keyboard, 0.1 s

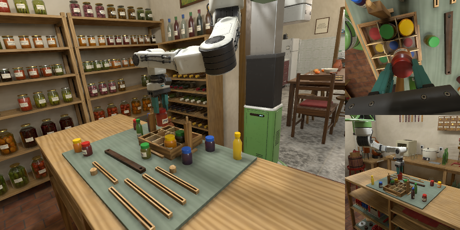R -73 226 849, -1 100 0, -74 -1 -68, 43. Base. Camera 430, -3 29 96, 100 9 0

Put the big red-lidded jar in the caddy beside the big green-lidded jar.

> d24 w2 x9
